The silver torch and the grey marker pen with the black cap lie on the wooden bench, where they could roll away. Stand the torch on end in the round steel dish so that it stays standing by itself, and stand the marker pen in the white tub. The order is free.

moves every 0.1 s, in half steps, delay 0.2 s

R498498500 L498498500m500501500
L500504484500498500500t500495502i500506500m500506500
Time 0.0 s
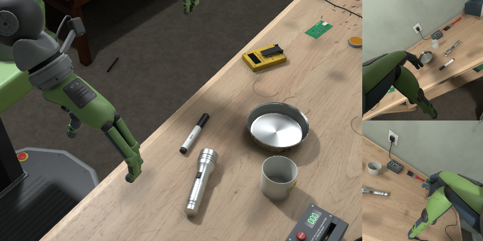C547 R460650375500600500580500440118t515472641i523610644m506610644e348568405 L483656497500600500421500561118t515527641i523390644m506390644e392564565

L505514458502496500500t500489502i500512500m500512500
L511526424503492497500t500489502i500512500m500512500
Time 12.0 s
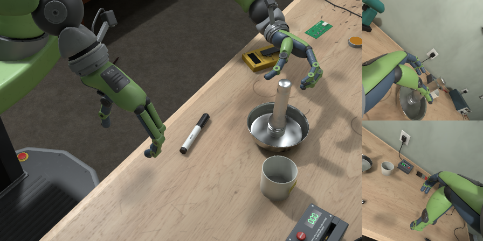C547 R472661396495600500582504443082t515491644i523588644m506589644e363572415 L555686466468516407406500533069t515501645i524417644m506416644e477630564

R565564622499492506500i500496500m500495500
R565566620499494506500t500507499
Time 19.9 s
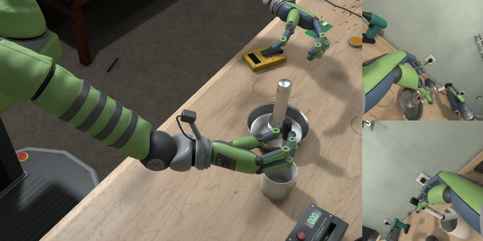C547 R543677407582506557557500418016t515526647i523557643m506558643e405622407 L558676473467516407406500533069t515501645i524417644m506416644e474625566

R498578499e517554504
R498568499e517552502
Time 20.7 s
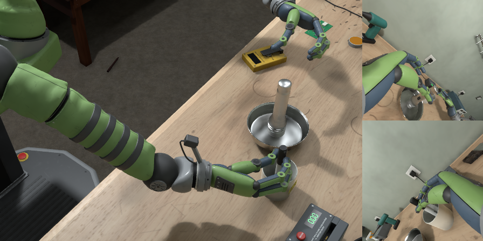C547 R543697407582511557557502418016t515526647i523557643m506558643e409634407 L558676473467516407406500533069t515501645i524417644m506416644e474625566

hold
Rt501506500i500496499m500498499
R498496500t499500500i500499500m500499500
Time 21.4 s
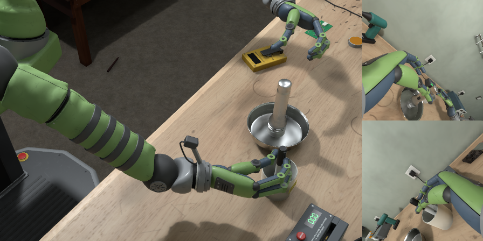C547 R543697407582511557557502418019t515524647i523558643m506559644e409635407 L558676473467516407406500533069t515501645i524417644m506416644e474625566

Rt500496500
hold
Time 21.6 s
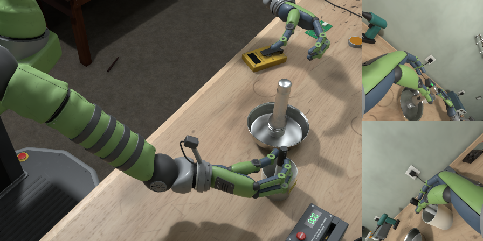C547 R543697407582511557557502418022t515523647i523560643m506560643e409635407 L558676473467516407406500533069t515501645i524417644m506416644e474625566

Rt500498500i500501500m500501500
hold
R488492494t500494500i500506500m500505500
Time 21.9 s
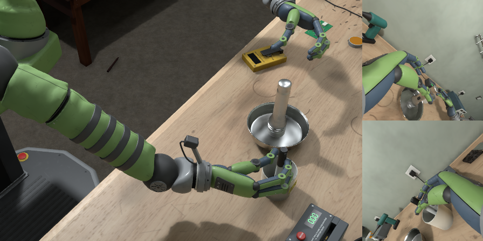C547 R543697407582511557557502418026t515520647i523562643m506562643e409635407 L558676473467516407406500533069t515501645i524417644m506416644e474625566

R474484484t500489499i500511500m500511500
R452472468t500484498i500515500m500515500
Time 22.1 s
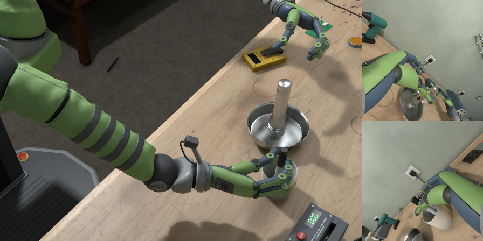C547 R543697407582511557557502418028t515520647i523562643m506563644e409635407 L558676473467516407406500533069t515501645i524417644m506416644e474625566

R430458453t500488499i500511500
R413440442t500492499e453412457
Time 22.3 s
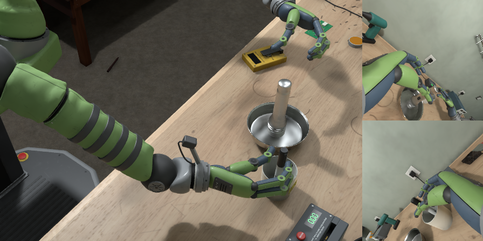C547 R542696406582510557557502418042t515513646i523570644m506570644e408634406 L558676473467516407406500533069t515501645i524417644m506416644e474625566

R406422438i500502500e443398458
R413412442e438400463
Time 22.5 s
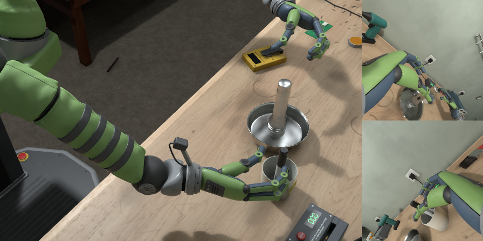C547 R536693402582511556557502418058t515505646i523578644m506578644e406629404 L558676473467516407406500533069t515501645i524417644m506416644e474625566

R427408451e439408469
R447424465e452432478
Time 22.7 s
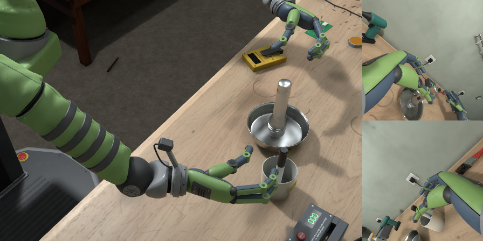C547 R529687397582510556557502418060t515503645i523578644m506578644e402622401 L558676473467516407406500533069t515501645i524417644m506416644e474625566

hold
R484474491
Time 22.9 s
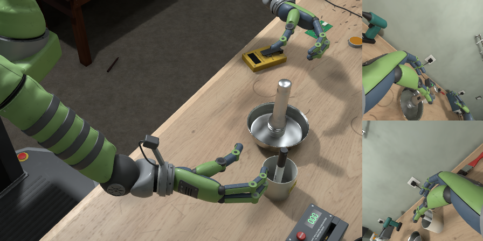C547 R524680394582510556556502418060t515503645i523579644m506578644e397614398 L558676473467516407406500533069t515501645i524417644m506416644e474625566

L498498500
hold
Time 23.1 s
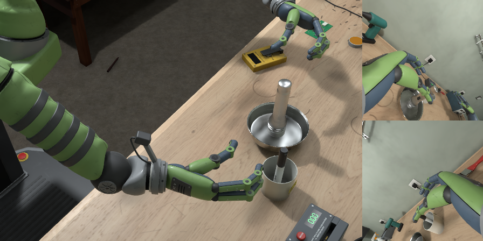C547 R522677392582511557557502418061t515503645i523579644m506578644e394609397 L558676473467516407406500533069t515501645i524417644m506416644e474625566

hold
hold
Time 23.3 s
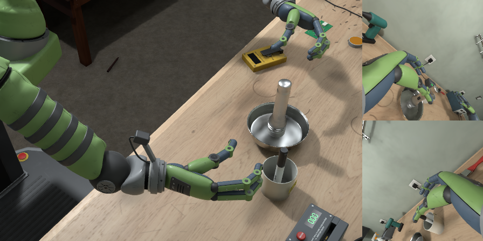C547 R522676392582511557557502418061t515503645i523579644m506578644e393608397 L558676473467516407406500533069t515501645i524417644m506416644e474625566

hold
hold
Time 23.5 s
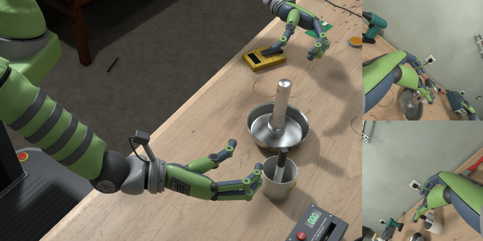C547 R521676392582511557557502418061t515503645i523579644m506578644e393608397 L558676473467516407406500533069t515501645i524417644m506416644e474625566

hold
hold
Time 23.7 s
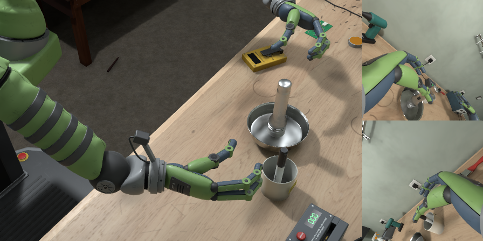C547 R521676392582510557557502418061t515503645i523579644m506578644e393608396 L558676473467516407406500533069t515501645i524417644m506416644e474625566

hold
hold
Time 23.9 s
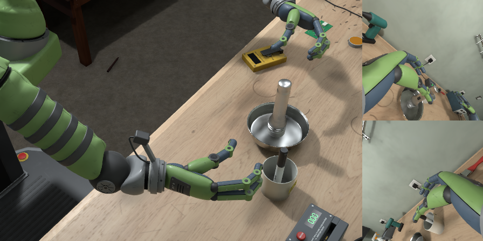C547 R522676392582510557557502418061t515503645i523579644m506578644e393608396 L558676473467516407406500533069t515501645i524417644m506416644e474625566

hold
hold
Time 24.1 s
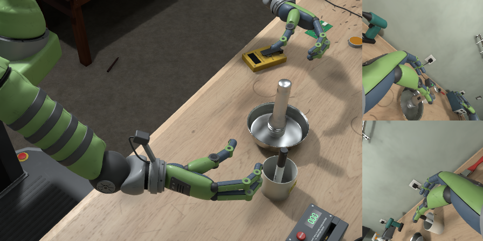C547 R522676392582510557557502418061t515503645i523579644m506578644e393608396 L558676473467516407406500533069t515501645i524417644m506416644e474625566

done
